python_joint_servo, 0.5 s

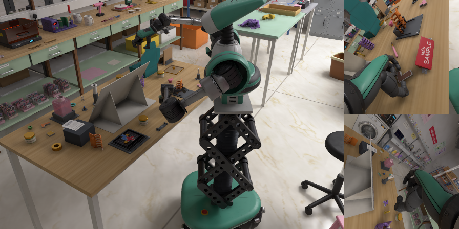R joints 100 85 -81 121 79 -52 11, 498 -283 340, 32 -4 -94, 84 47 27, 24, tips 16 20 106, 17 74 108, 6 43 74, -10 40 66, -22 39 60. L joints 60 13 -94 95 52 -46 8, 323 -167 0, -1 1 -100, -18 98 1, 23, tips 16 -20 106, 17 -74 107, 6 -44 74, -10 -40 66, -21 -39 60. Torso joints 312. Base. Camera 186 1487 1004, 6 -84 -53, -100 -7 0
right.servo_j([1.742, 1.480, -1.420, 2.119, 1.374, -0.907, 0.188])
right.gripper.move(0.024)
right.move_thumb(0.016, 0.020, 0.106)
right.move_index(0.017, 0.074, 0.108)
right.move_middle(0.006, 0.043, 0.074)
right.move_ring(-0.010, 0.040, 0.066)
right.move_little(-0.022, 0.039, 0.060)
left.servo_j([1.053, 0.226, -1.635, 1.663, 0.905, -0.809, 0.148])
left.gripper.move(0.023)
left.move_thumb(0.016, -0.020, 0.106)
left.move_index(0.017, -0.074, 0.107)
left.move_middle(0.006, -0.044, 0.074)
left.move_ring(-0.010, -0.040, 0.066)
left.move_little(-0.021, -0.039, 0.060)
torso.move(0.312)
base.move(0.000, 0.000, 0.000)

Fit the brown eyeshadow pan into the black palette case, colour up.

right.move_thumb(0.016, 0.019, 0.106)
left.servo_j([1.052, 0.228, -1.636, 1.666, 0.905, -0.809, 0.148])
left.gripper.move(0.015)
left.move_thumb(0.017, -0.026, 0.105)
left.move_index(0.017, -0.065, 0.106)
left.move_middle(0.006, -0.044, 0.072)
left.move_ring(-0.010, -0.040, 0.064)
left.move_little(-0.021, -0.039, 0.058)
